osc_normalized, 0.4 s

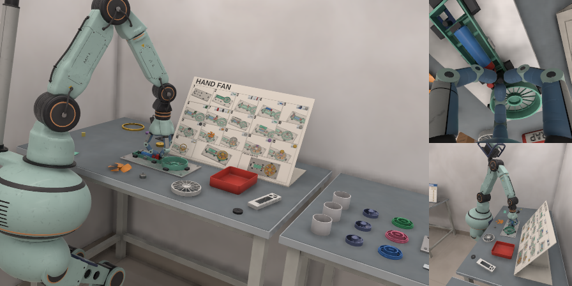R 323 -161 29, 1 0 -100, 49 -87 0, 13, tips 0 -15 132, 13 7 132, -12 7 132. Base. Camera -1092 -1137 646, 84 44 -30, 49 -87 9

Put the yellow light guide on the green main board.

[0.000, 0.001, 0.101, 0.000, 0.000, 0.000, 0.79, 0.000, 0.000, 0.000, 0.000, 0.000, 0.000, 0.000, 0.000, 0.000, 0.000, 0.000, 0.000]
